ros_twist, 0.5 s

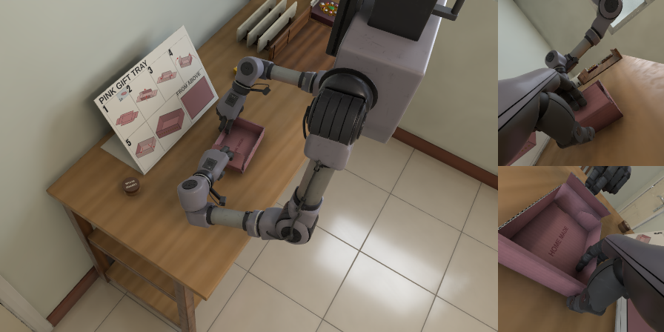R 398 -91 17, 10 -2 -99, 11 99 -1, 41, tips 14 17 125, 23 74 124, 5 72 125, -12 43 56, -28 41 51. L 329 101 63, 0 -56 -83, 0 83 -56, 37, tips 15 -21 124, 23 -73 126, 5 -73 125, -11 -40 66, -27 -38 59. Base. Camera 10 874 1292, 17 -54 -82, -92 -40 7

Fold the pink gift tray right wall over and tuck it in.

right_twist: {linear: {x: 0.000, y: 0.000, z: 0.000}, angular: {x: 0.00, y: 0.00, z: 0.00}}
right_gripper: {position: 0.026}
right_thumb: {thumb_x: 0.000, thumb_y: 0.005, thumb_z: -0.002}
right_index: {index_x: 0.000, index_y: -0.001, index_z: -0.002}
right_middle: {middle_x: 0.000, middle_y: -0.002, middle_z: -0.002}
right_ring: {ring_x: 0.000, ring_y: 0.000, ring_z: 0.003}
right_little: {little_x: 0.000, little_y: -0.002, little_z: 0.004}
left_twist: {linear: {x: 0.001, y: -0.066, z: -0.020}, angular: {x: 0.01, y: 0.02, z: 0.01}}
left_gripper: {position: 0.027}
left_thumb: {thumb_x: 0.002, thumb_y: -0.021, thumb_z: -0.004}
left_index: {index_x: -0.001, index_y: 0.013, index_z: -0.002}
left_middle: {middle_x: 0.000, middle_y: 0.009, middle_z: -0.003}
left_ring: {ring_x: 0.000, ring_y: -0.001, ring_z: -0.002}
left_little: {little_x: 0.000, little_y: 0.000, little_z: 0.000}
cmd_vel: {linear: {x: 0.000, y: 0.000}, angular: {z: 0.000}}
